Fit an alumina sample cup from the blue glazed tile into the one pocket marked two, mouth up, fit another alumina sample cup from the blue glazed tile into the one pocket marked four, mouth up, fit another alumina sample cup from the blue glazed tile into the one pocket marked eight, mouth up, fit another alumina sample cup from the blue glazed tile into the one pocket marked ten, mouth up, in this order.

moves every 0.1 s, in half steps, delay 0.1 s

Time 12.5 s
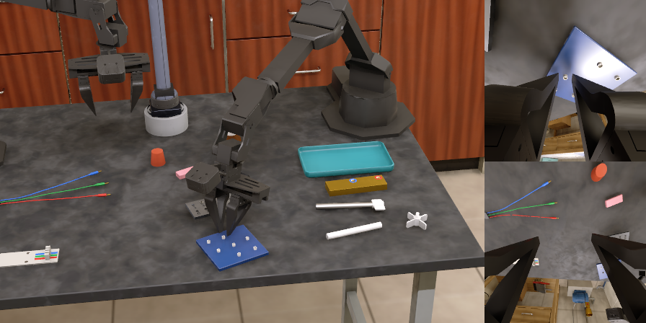C531 R432674600497600501599502517066 L485716556485597480579499439017

hold
hold
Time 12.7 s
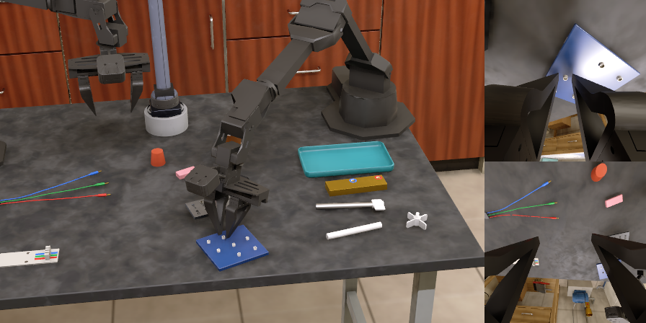C531 R432674600497600501599502517066 L484717555485597480579499439017

L492478488
L492478488494498504493
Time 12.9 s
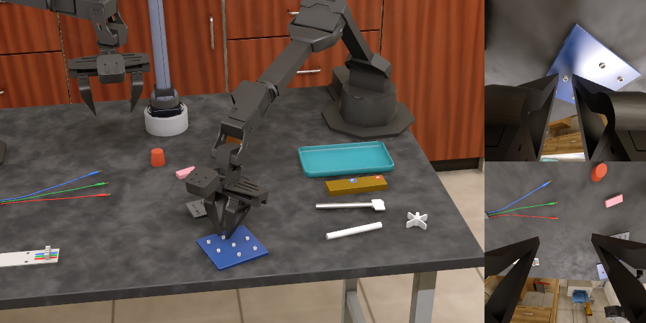C531 R432674600497600501599502517066 L484717555485597480579499439017

hold
L492478488494498504495
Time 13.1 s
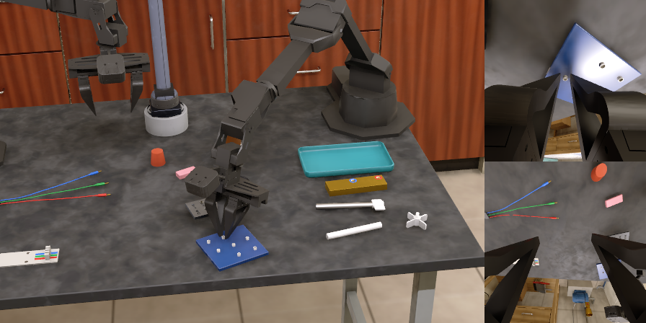C531 R432674600497600501599502517066 L484717555485597479579499439010

hold
L491478490494500504497
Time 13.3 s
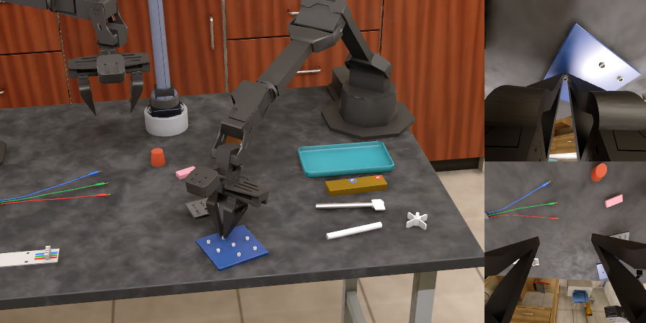C531 R432674600497600501599502517066 L484717555485597479579499439006

hold
hold
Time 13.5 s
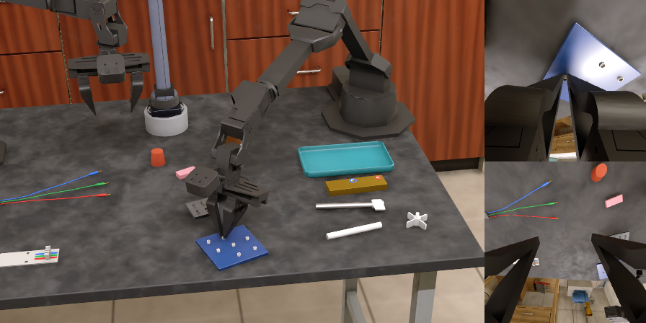C531 R432674600497600501599502517066 L484717555485597479579499439005

L493478491
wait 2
L491460496
L489442506494502504500
L489428524497506503500
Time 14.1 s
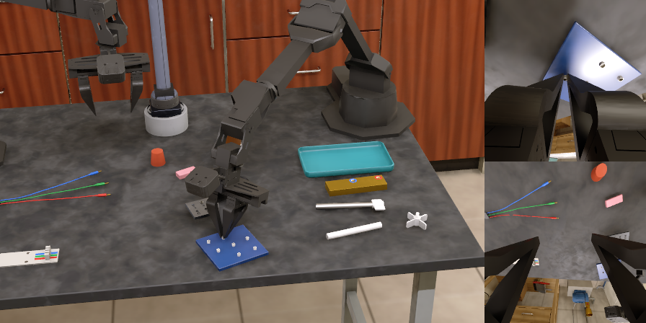C531 R432674600497600501599502517066 L484717555485597479579499439005

L490418543498510499500
L492418572503514497500
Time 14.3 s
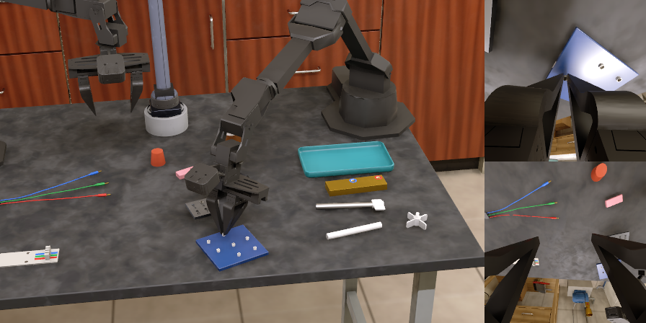C531 R432674600497600501599502517066 L484715557486597480579499438005

L494430594507516492500
L495446609508516490500
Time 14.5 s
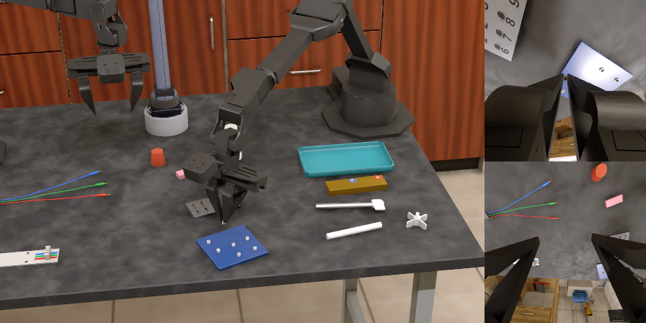C531 R432674600497600501599502517066 L484712563487598484577499436005

L495458614510516491500
L492470610510514491500
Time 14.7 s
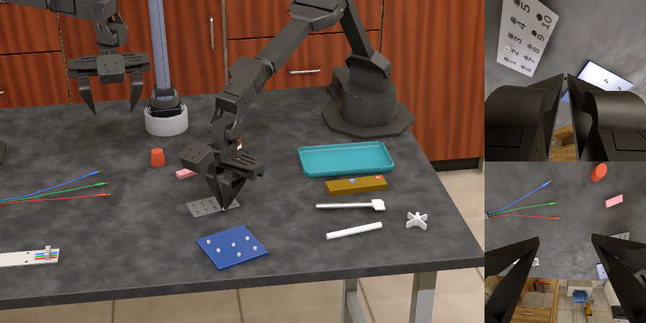C531 R432674600497600501599502517066 L485710571491599488574499432005

L488480598510514491500
L484494575509512493500
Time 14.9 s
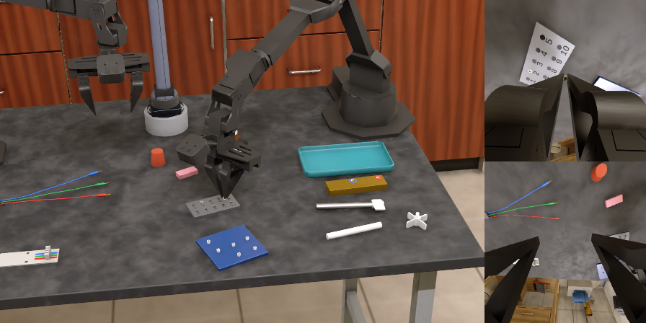C531 R432674600497600501599502517066 L484710580494600493571499429005

L479504554509512493500
L480502531506508496500
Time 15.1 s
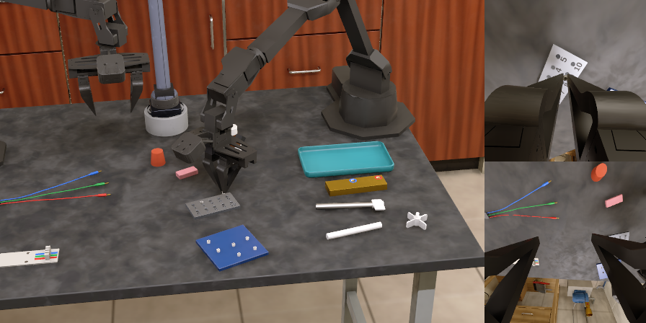C531 R432674600497600501599502517066 L483712588498600497568499426005

L483504517
L483502504
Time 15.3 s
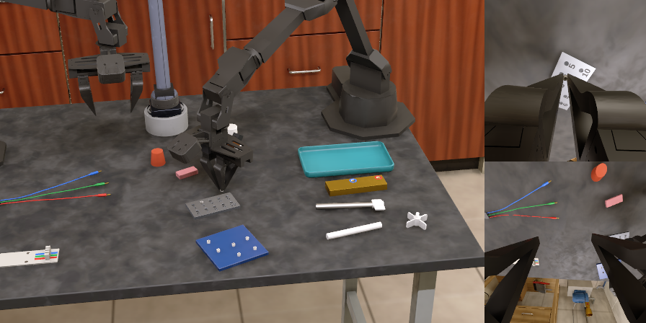C531 R432674600497600501599502517066 L483713590500600499567500425005

L484494498
hold
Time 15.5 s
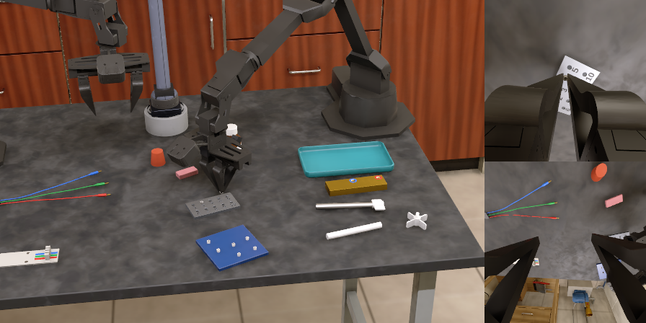C531 R432674600497600501599502517066 L482715590500600500566500425005

hold
L486484492
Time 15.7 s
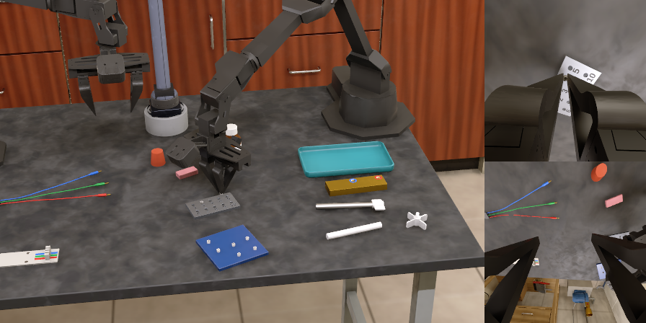C531 R432674600497600501599502517066 L482715590501600500566500425005

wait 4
L484486492
L482490491
L481492488
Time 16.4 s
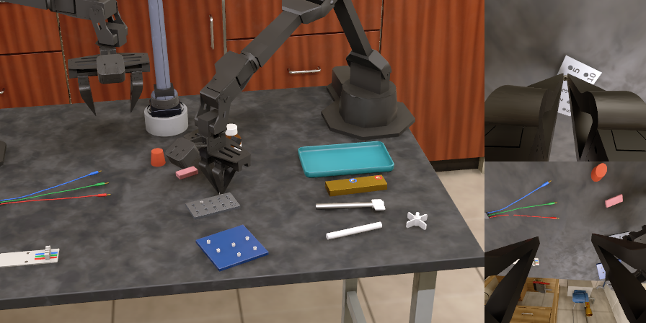C531 R432674600497600501599502517066 L482715590501600500566500425005

L480492490
L480490490
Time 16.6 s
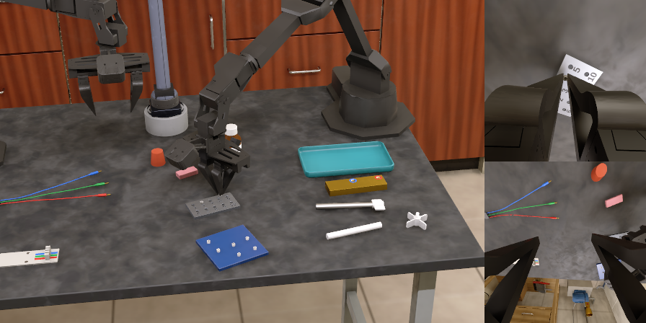C531 R432674600497600501599502517066 L482716590501600500566500425005

L482490491
L482490491
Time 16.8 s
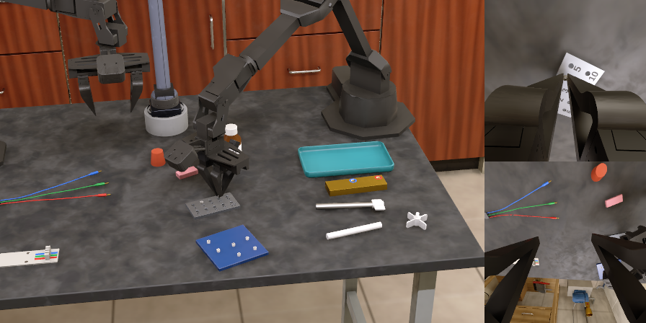C531 R432674600497600501599502517066 L481717590501600500566500425005

hold
L484486492
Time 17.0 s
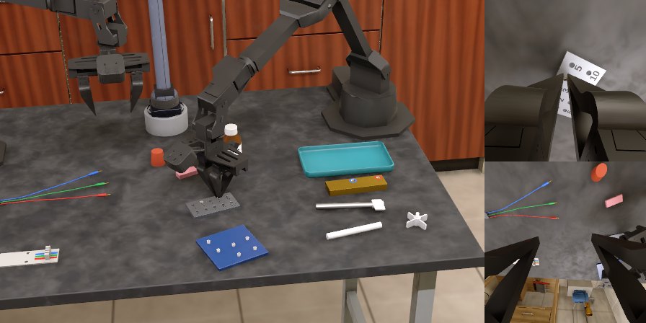C531 R432674600497600501599502517066 L481717590501600500566500425005

hold
L486484492
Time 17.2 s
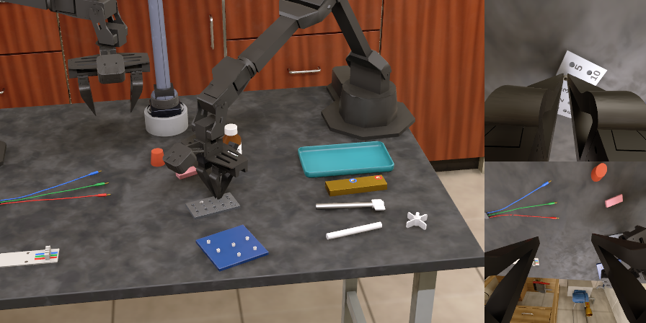C531 R432674600497600501599502517066 L481718589501600500566500425005

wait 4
L488484493496500505512
hold
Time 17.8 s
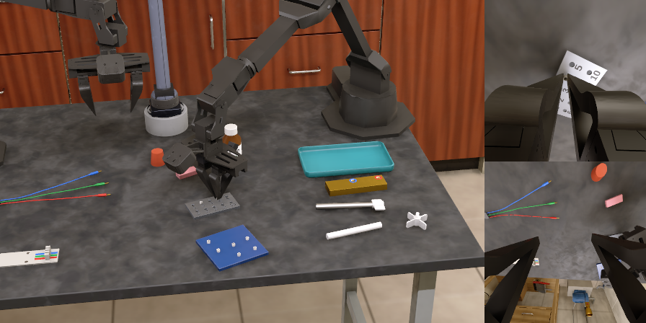C531 R432674600497600501599502517066 L481718589500600500566500425005

hold
hold
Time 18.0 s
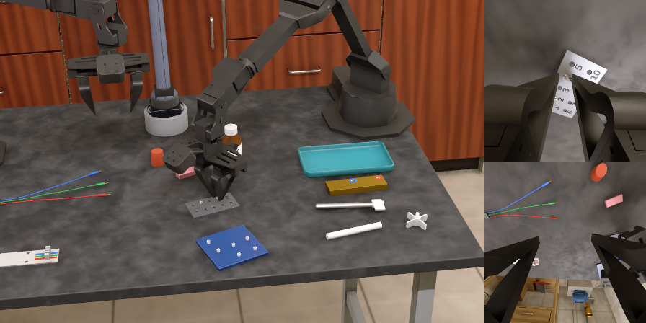C531 R432674600497600501599502517066 L480718589500600500566500425017

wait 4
L490462488493500506500
L490442477493498508500
L490426460489496511500
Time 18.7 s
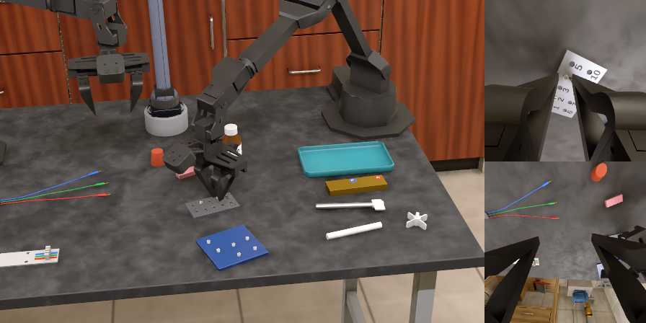C531 R432674600497600501599502517066 L480717589500600500566500425017

L491420441484492513500
L492430414481490516500
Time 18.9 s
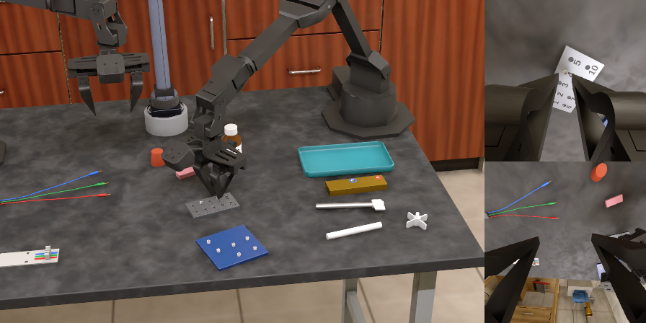C531 R432674600497600501599502517066 L480715588500600500566500425017

L492442392481488516500
L491458379480488518500
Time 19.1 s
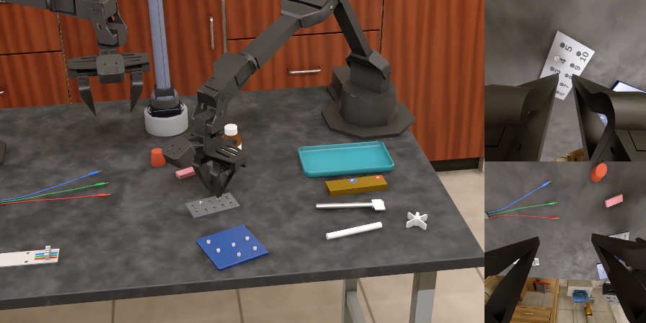C531 R432674600497600501599502517066 L480711582496600496568499427017

L494476376483488517500
L494482380481486516500
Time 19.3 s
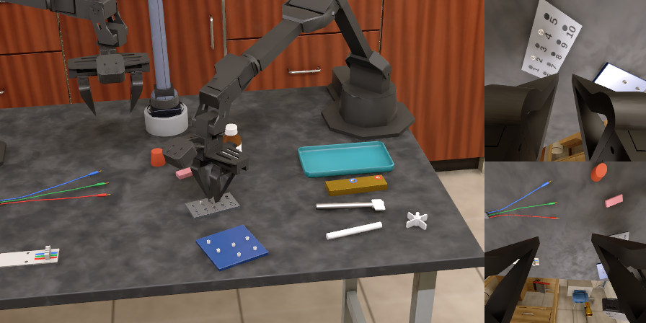C531 R432674600497600501599502517066 L479710573493599491571499429017

L493486390480486518500
L490492408481488516500
